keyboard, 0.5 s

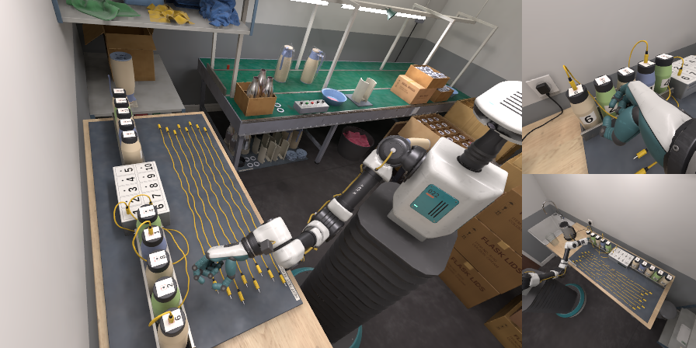R 8 694 281, -28 67 -69, -95 -11 28, 10, tips 17 30 107, 17 65 108, 6 44 74, -10 41 65, -21 39 59. Base. Camera 870, 15 68 71, 98 -21 0

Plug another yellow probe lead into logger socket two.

> d44 f57 w62 i13 q26 l3 x1 ring 0 -1 1
